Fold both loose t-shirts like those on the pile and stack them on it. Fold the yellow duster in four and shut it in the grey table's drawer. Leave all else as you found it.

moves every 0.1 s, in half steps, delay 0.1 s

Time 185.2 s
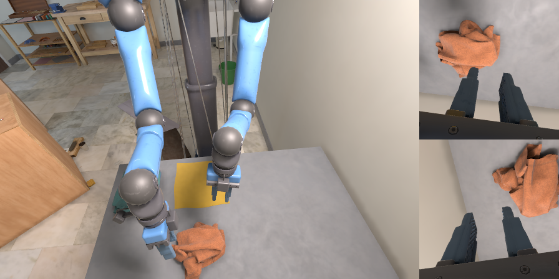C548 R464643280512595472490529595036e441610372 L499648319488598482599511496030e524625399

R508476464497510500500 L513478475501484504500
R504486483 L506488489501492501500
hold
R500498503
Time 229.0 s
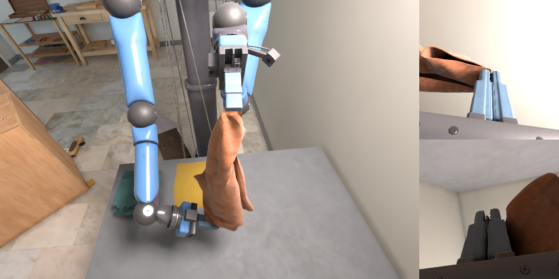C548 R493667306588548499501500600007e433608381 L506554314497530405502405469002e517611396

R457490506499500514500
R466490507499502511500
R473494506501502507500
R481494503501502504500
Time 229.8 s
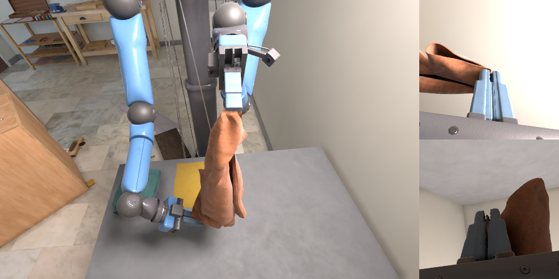C548 R482665308582557498503500600007e430612387 L506554314497530405502405469002e517611396

hold
hold
hold
hold
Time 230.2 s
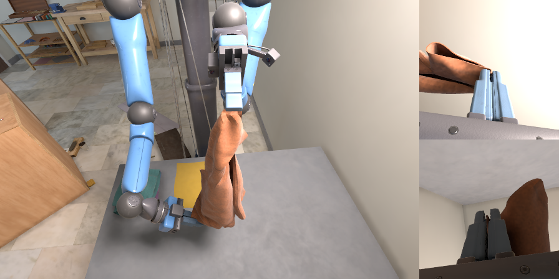C548 R482665308582557498503500600007e430612387 L506554314497530405502405469002e517611396

hold
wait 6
R483494502497500505500 L504502502
R463486501492498510500 L513506502501502501500
R445478501489498515500 L518510502
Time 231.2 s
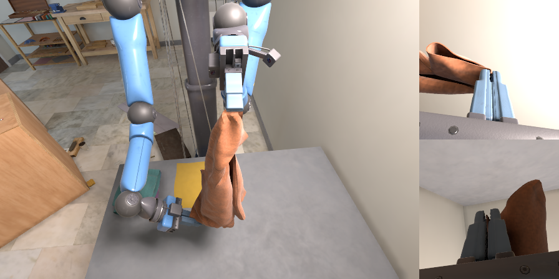C548 R478663308580560497502503600007e429613388 L507555314496531405502405469002e518612396

R432470502485498519500 L524512503503502500500
R429464502483498520500 L527514503503504500500
R430464503486496521500 L530516503503504500500
R435460502486496521500 L530516503504502502500
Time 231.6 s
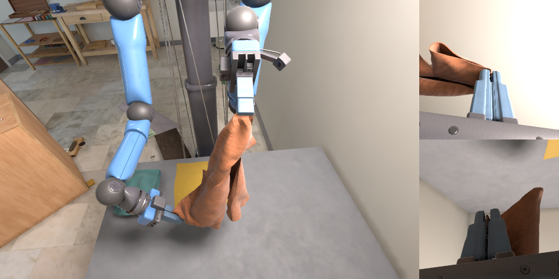C548 R463656308570570490499514599007e425616393 L512558315494533406502406467002e523614398

R439458501486496521500 L528514502504502502500
R443456503483498520500 L528514502
R446452503482498519500 L530516500503502500500
R452448503479502516500 L531514502504504502500
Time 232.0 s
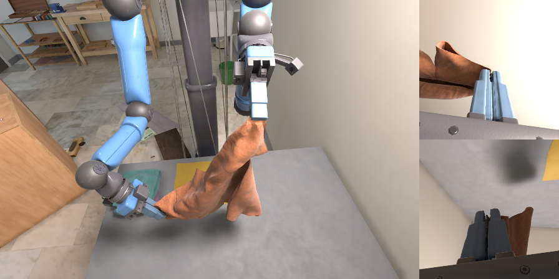C548 R450646308559578482495526596007e423617397 L519562315492535407502407464002e528615399

R453442502477504513500 L532514503504504502500
R453438502475506511500 L532516503504504502500
R455434503474506510500 L532516503504504502500
R459432502472506511500 L532514503504504502500
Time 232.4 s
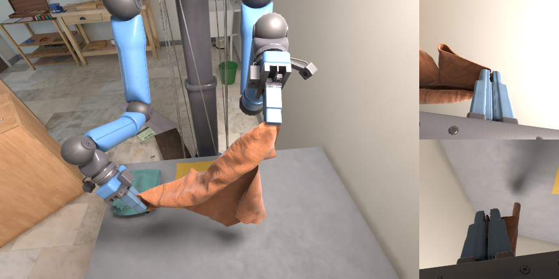C548 R439632308551578464496544590007e422619401 L526566315489538408502408461002e534616401

R462430502472506511500 L532514503504504502500
R470426503474506510500 L531514502504504502500
R477424502474506510500 L531514502504504502500
R487426501475506509500 L530516503504502502500
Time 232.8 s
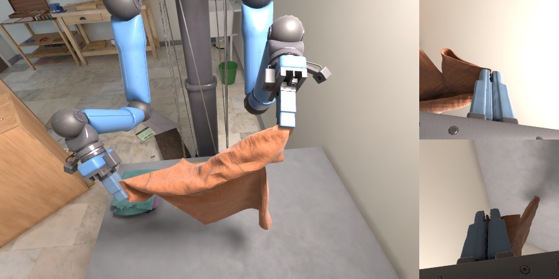C548 R432616309543573446495561579007e421620404 L533569316485541410502409458002e538617403

R494426503476506506500 L528516502504502502500
R497424503474506504500 L525514501503504503500
R496422501476506503500 L525512501503504503500
R499422501477506504500 L524512503
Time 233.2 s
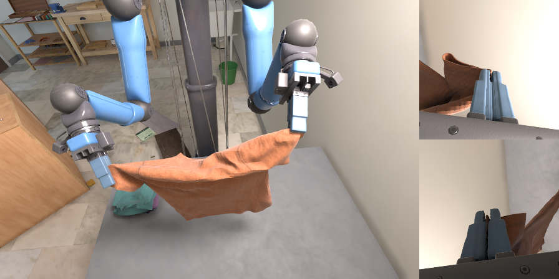C548 R431600309537563432496575567007e421620404 L539572316482543411503410456002e542618405

R499420501477506504500 L524512503503502500500
R499418501476506503500 L523512501504502502500
R497420500476506503500 L523510501504502502500
R499436501480504502500 L517508501503502500500
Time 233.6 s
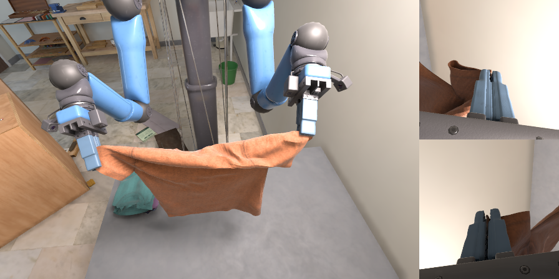C548 R431580310532549419497586551007e420619400 L544575317480545413503411454002e545618406

R499452501486502502500 L511506501
R499474501 L507504502
hold
R500500500
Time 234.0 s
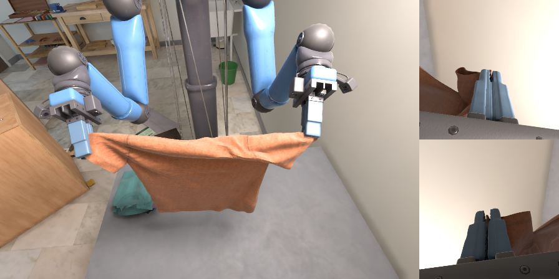C548 R431576310531546417496588547007e420618398 L545576317480545413503412453002e546618407

hold
hold
hold
hold
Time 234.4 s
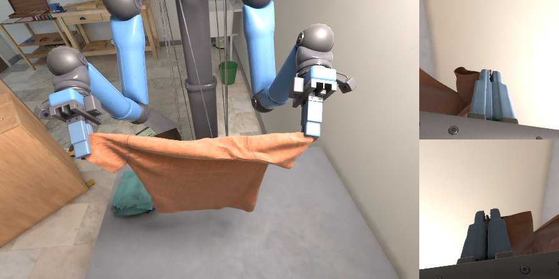C548 R431576310531546417496588547007e420618398 L545576317480545413503412453002e546618406

hold
hold
hold
hold
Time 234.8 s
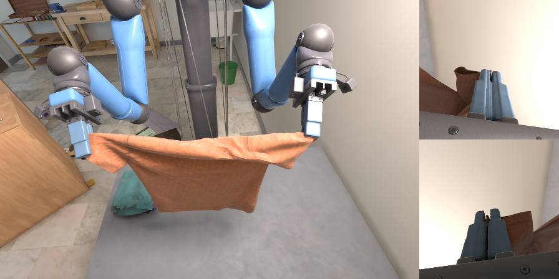C548 R431576310531546417496588547007e420618398 L545576317480545413503412453002e546618406

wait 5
B500506500
B499515500
B499526500
B499535500
